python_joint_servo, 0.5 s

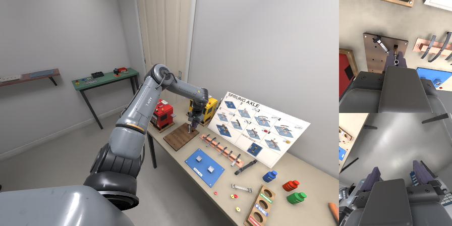R joints 164 -10 146 64 -45 115 106, 420 -375 629, 0 0 -100, 0 -100 0, 94. L joints -36 119 -3 81 -50 29 136, 403 657 69, 0 0 -100, 59 -81 0, 12. Torso joints 515. Base. Head 85 39. Camera 167 85 679, 7 77 -63, 100 -9 0
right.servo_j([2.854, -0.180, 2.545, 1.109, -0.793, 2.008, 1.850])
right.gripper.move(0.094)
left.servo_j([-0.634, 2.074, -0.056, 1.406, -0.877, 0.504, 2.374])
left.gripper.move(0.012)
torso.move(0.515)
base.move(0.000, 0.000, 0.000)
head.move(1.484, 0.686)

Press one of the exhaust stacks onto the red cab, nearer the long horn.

right.servo_j([2.854, -0.181, 2.544, 1.108, -0.791, 2.009, 1.851])
left.servo_j([-0.437, 2.108, -0.195, 1.422, -0.947, 0.569, 2.307])
left.gripper.move(0.000)
